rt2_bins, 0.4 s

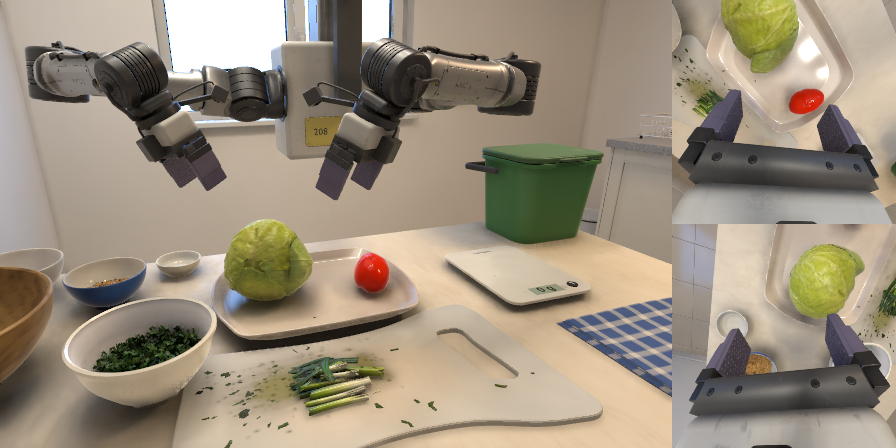R 398 -357 1075, -8 42 -90, 90 42 12, 94. L 508 -139 1071, -26 -32 -91, -66 75 -7, 94. Camera 1110 -342 1214, -91 28 -31, 30 95 -2

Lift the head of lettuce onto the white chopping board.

0 134 131 104 143 145 75 0 130 109 106 120 147 163 0
